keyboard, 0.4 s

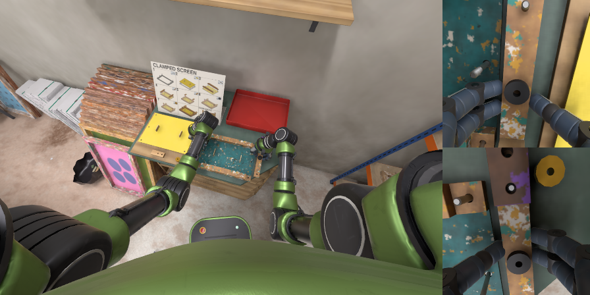R 213 834 392, 3 100 0, 96 -3 -27, 22, tips 0 -18 144, 12 20 146, -12 20 146. L -123 833 475, 2 100 -1, -96 3 27, 25, tips 0 21 144, 12 -21 146, -12 -21 146. Base. Head -5 62. Camera 859, 0 88 47, 100 0 0

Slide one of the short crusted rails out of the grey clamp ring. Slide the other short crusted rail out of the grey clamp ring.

R> x15 thumb 0 -1 1 index 0 -1 0 L> d1 r26 z22 thumb 0 14 1 index 0 -12 0 middle 0 -12 0
